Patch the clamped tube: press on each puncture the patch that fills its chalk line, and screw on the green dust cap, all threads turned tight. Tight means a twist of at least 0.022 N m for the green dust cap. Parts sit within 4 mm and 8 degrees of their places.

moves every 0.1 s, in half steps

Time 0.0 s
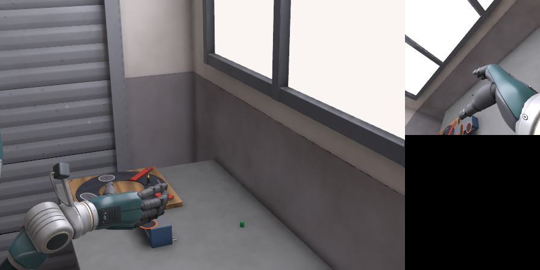C520 R462629515518509598598501481096t515488623i521606624m504606625r487607622l472604602e371684467

R497498503
Rm500498500
Ri498500500m500481499r500489501l500498501
Ri496500500m500456485r500458494l502476507
Ri495500500m502445462r502437467l506446496
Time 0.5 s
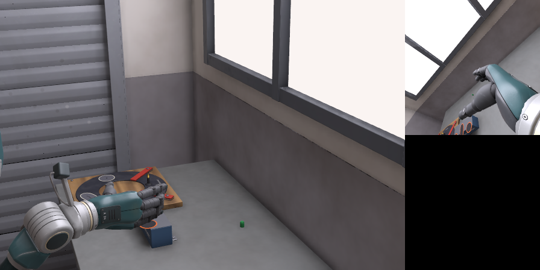C520 R462629515518509598598501481091t515488623i519605624m504583622r487589622l472597606e371684467

Rm502460457r503451448l507440468
Ri498500500m502484470l505463455
Rm501496488l501490466
Rm500499494l500500486
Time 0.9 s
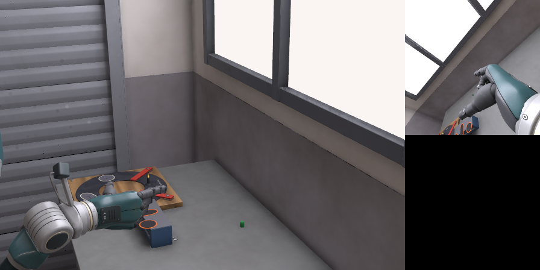C520 R462629515518509598598501481071t515488623i516605624m506544580r490540572l479538570e371684467

Rm500500495r500500495l500501494
B499501505
B497502517
B495504534
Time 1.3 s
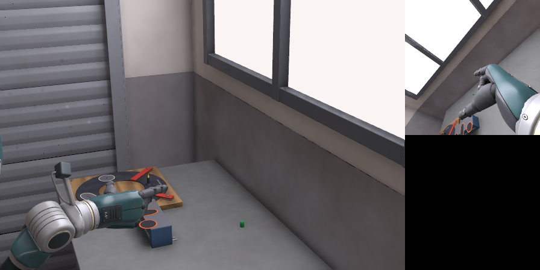C520 R462629517517509598599501483072t515488623i515606624m506544574r490540566l479539560e372684467

B492506550
B490508562
B488509569
B488509571
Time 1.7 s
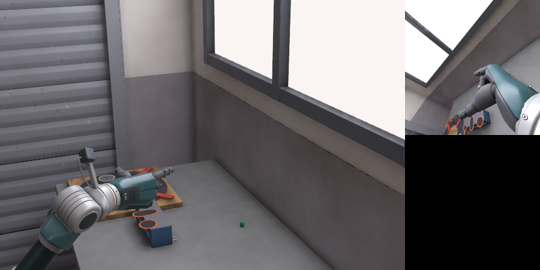C520 R464629541500509600600501500072t515488623i515606624m506544574r490540566l479539560e383684477

B489508568
B490507561
B492505549
B495504534
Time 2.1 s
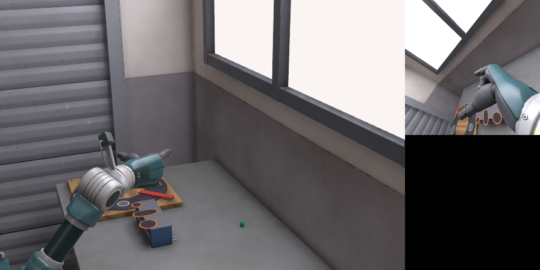C520 R461629567482509598598501518072t515488623i515606624m506544574r490540566l479539560e393684489

B498502516
R500500500
hold
hold
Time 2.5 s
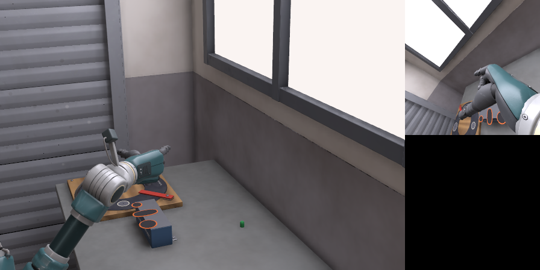C520 R460629570480509597598501520072t515488623i515606624m506544574r490540566l479539560e394684491

hold
hold
hold
R496498501501500502500
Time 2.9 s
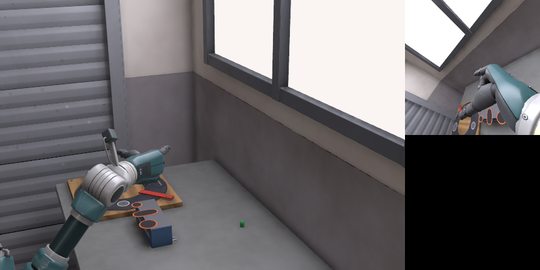C520 R460629570480509597598501520072t515488623i515606624m506544574r490540566l479539560e394684491

R497496503504500505500
R495494508508500510500e497500497
R493492511512498515500e495498493
R492492514516498520500e495496491
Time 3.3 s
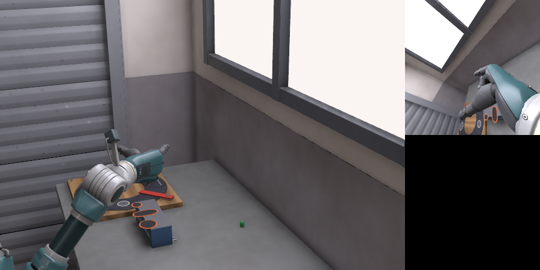C520 R459628572479503598598507521072t515488623i515606624m506544574r490540566l479539560e394684491

R493490515520498525500e495498491
R492488518522498530500e495498491
R492486518526496535500e494496489
R491488521530496540500e491496488
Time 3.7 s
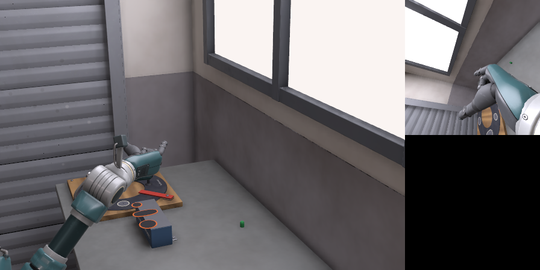C520 R458624575479479596593526526072t515488623i515606624m506544574r490540566l479539560e393683489

R492488520532494546500e491496486
R492488518536492551500e491494486
R494492517537492554500e490494485
R494494517539492560500e490494485
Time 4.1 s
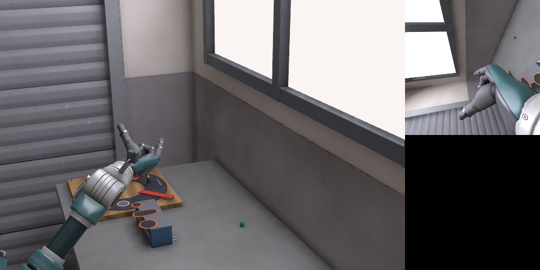C520 R458621578488449585577550541072t515488623i515606624m506544574r490540566l479539560e392682486

R496498517541490564500e490492485
R497502514543486569500e490492485
R499508513544486573500e490490485
R498514511546486577500e489490483
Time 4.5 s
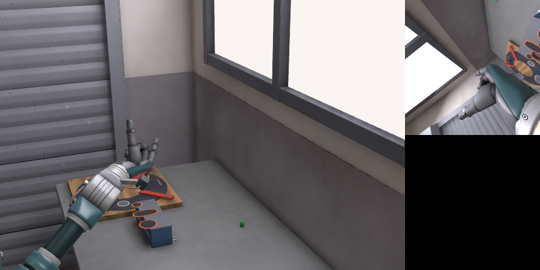C520 R458621580514425565542564564072t515488623i515606624m506544574r490540566l479539560e390680482

R500520511549484580500e487490483
R501528508550484582500e488490485
R501534508550484584500
R498540507551482586500
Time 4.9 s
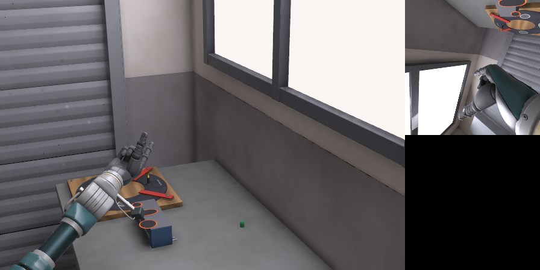C520 R461627581554427541497548588072t515488623i515606624m506544574r490540566l479539560e388677478

R496546506551482586500
R495552504551484586500
R493554505552486583500e489492487
R489558504552488583500e490488485
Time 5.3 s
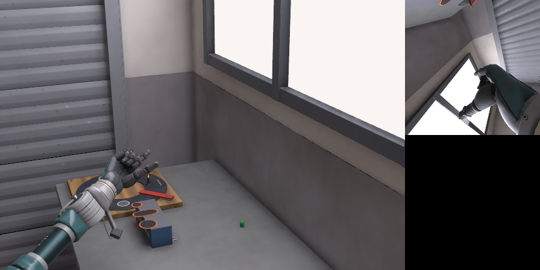C520 R461640580587458527471501596072t515488623i515606624m506544574r490540566l479539560e386674475

R486558503553490580500e490488485
R483560500553492579500e491490486
R480560499551494575500e491488486
R480560497550496571500e491486486
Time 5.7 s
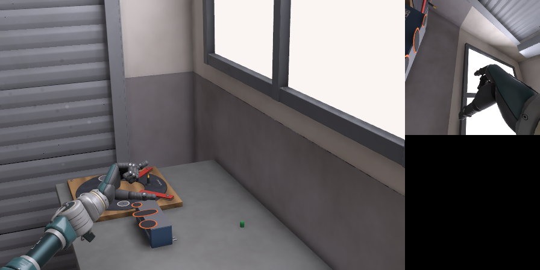C520 R458654580597502525479452585072t515488623i515606624m506544574r490540566l479539560e385672472

R478556498549498567500e491486486
R477552496547500564500e493488488
R476550494543504559500e495488487
R478546491539506554500e496486489
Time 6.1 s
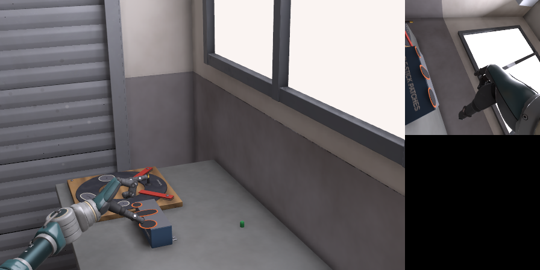C520 R454666579588536531509423564072t515488623i515606624m506544574r490540566l479539560e383669470

R478542491537506548500e496486489
R478536491535506542500e497488491
R480532492531508538500e497490493
R483528494524508531500e497490493
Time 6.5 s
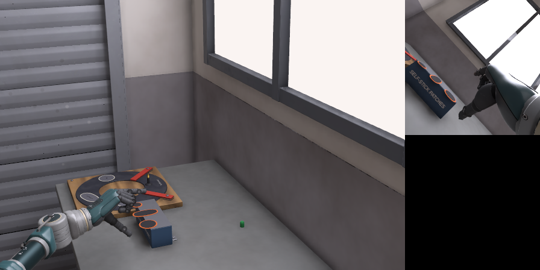C520 R450674577576552538536417543072t515488623i515606624m506544574r490540566l479539560e383667468

R485524493521508527500e498490494
R487520494517506522500e500492494
R490514495513504517500e500492494
R492510496509504512500e499494496
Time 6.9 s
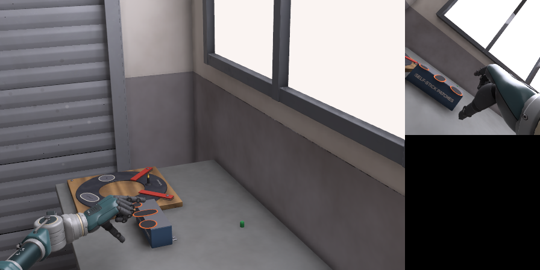C520 R447679575570559541549419532072t515488623i515606624m506544574r490540566l479539560e382666467

Re499496498
R496500501503500501500
hold
R499500503500500500500
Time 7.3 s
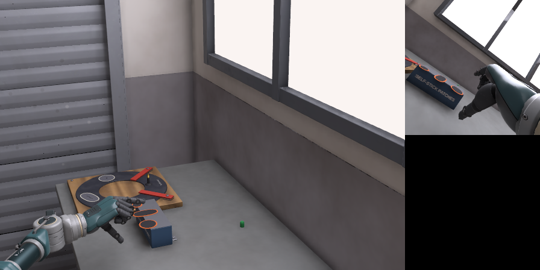C520 R447679575569559542551419530072t515488623i515606624m506544574r490540566l479539560e382666467

hold
R497500503t500503501i500497501
R488498509t500509502i500492502
R480496516t500511501i500489501
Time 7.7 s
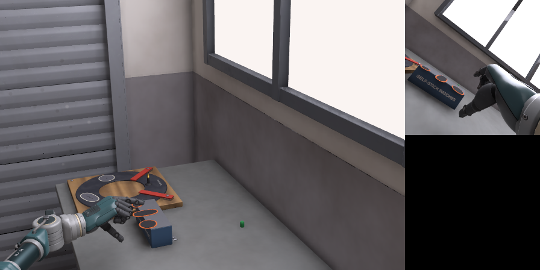C520 R446679576569559542551419530066t515491624i515602625m506544574r490540566l479539560e382667467

R481496518t500512500i500487500
R486496514t500510500i500489500
R492498507498502501500t500511500i500488500
Rt500513500i500487500
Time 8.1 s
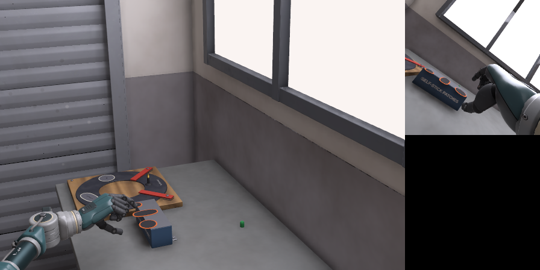C520 R443678578569560541551420530041t515508625i515583625m506544574r490540566l479539560e381670469

R496500501500500500500t500511500i500488500
Rt500510500i500488500
Rt500509500i500488500
Rt500509500i500495500
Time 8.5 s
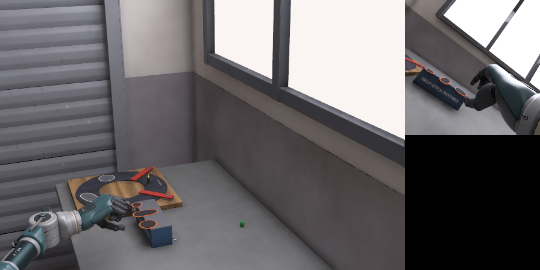C520 R443678578569559541551420530022t515519625i516570626m506544574r490540566l479539560e381670469

Rt500509500i500495500
Rt501510498i501488497m500500499r500500499l500500499
R497498503t500501500i500497500m500500501r500501500
Rt500505499i500496499m500500501
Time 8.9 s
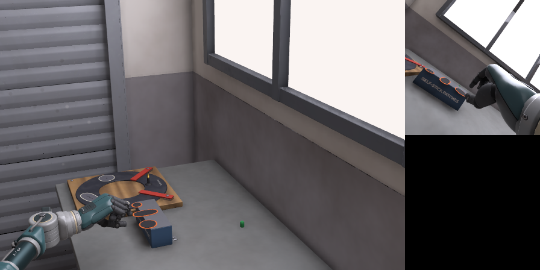C520 R443678578569559541551420530009t516529624i516561625m506544574r490540566l478539559e381670469

Rt501518495i502485495m500500498r500500498l501500498
R498500501t499500500i499503500m500500499r500499500l501500501
Rm500500501l500500501
R504510505i498511503r500500501
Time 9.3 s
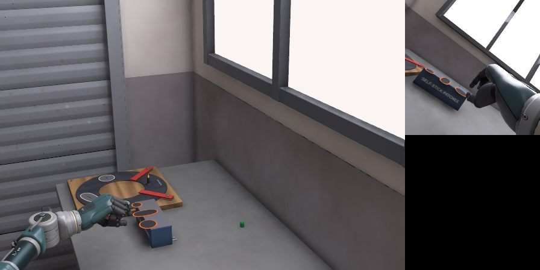C520 R443678578569559541551420530004t515533623i516561624m506544574r490540566l479539559e381670469

R512526508t500496501m500500501
R522534513
R527532516e507520519
R530522517e513516519
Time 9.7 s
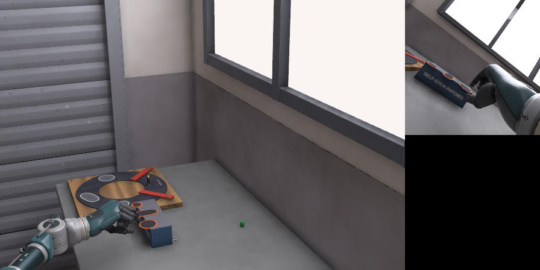C520 R448685581569559541551420530010t515529624i515564625m506544575r490540566l478539560e381674473

R528514517e515514518
R521506516
R518502513
R510500509
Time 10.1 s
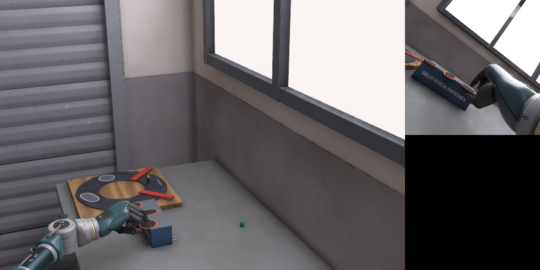C520 R453687584569559541551420530010t515529624i515564625m506544575r490540566l478539560e383677476

R503500503
R498498501
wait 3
Rt500504500i500497500
Rt500505500i500495500
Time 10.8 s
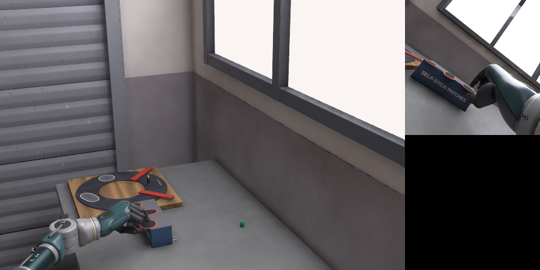C520 R453687584569559541551420530007t515531624i515563625m506544575r490540566l478539560e384677477

Rt500505500
Rt500505500i501495500
Rt500504500i501495500
Rt500499500i501495500
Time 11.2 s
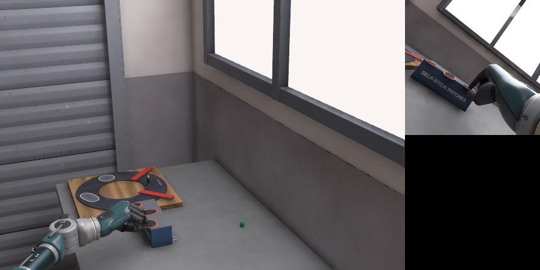C520 R453687584569559541551420530000t515536624i516557626m506544575r490540566l478539560e384677477

Ri500495500
Rt500502500i500498500
Rt501508498i501495498m500500499r500500499l500500499
Rt501512496i502492496m500500497r500500497l501500497
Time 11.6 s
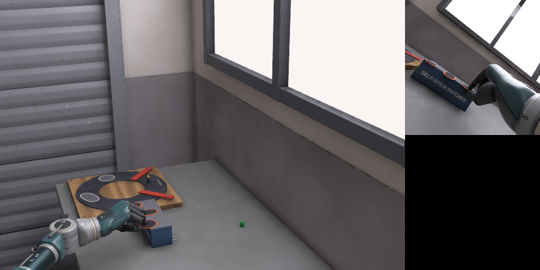C520 R453687584569559541551420530000t515537624i516554626m506544574r490540565l478539559e384677477

R496494501t501512496i502489495
R491478499t500509497m500500497r500500497l501501497
R484462504t500507498m500500497r500500497l501501497
R472454528m500500497r500500497
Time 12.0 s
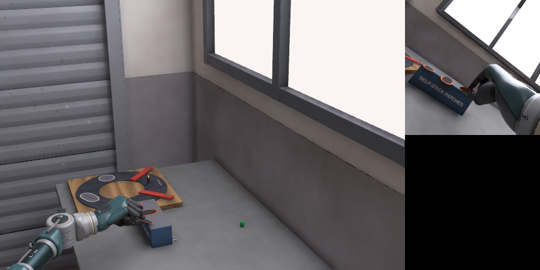C520 R451681584569559541551420530000t515540623i517553624m506544570r491540561l479540555e385676476

R462460559500498500500m500500497r500500497l500500498
R457478584500492500500e519548563
R457494597501486502500m500500497r500501497l500500498e518548572
R459502601503484501500e514548578
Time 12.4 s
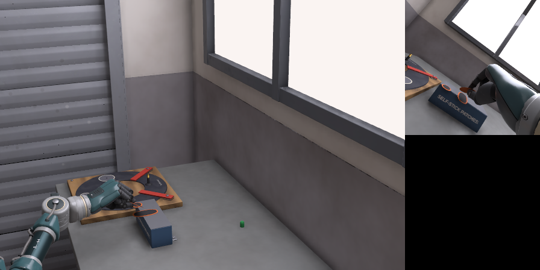C520 R444677599567560544550420533000t515540623i517553624m506544567r491540559l479540553e388685489

R457504601503484503500t501506498m500500497l500501498e510544579
R457502601503484501500m500500497r499501499e511538581
R457502601503484501500
R459502601503482501500
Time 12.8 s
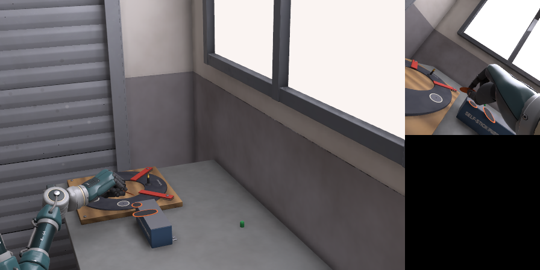C520 R435678620561559552547420536000t515540623i517553624m506544564r490541557l479541551e390694507

R459502601501482504500m500501499r500501499l500501499
R458502599501484504500e511516581
R458504599503484503500e508512580
R458504599503484501500e506508579
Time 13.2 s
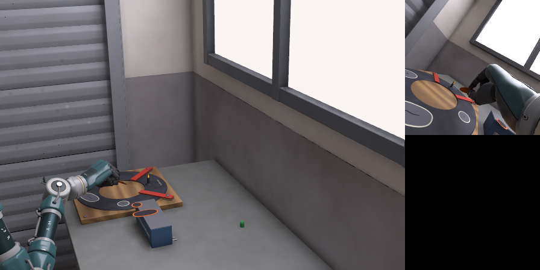C520 R425679644552560561544420541000t515541623i517553624m506545563r490542556l478542551e391698524

R459504601503484501500e502504580
R459502601503484501500e502500580
R460502598503484503500e500498579
R461502596501484504500e499494577
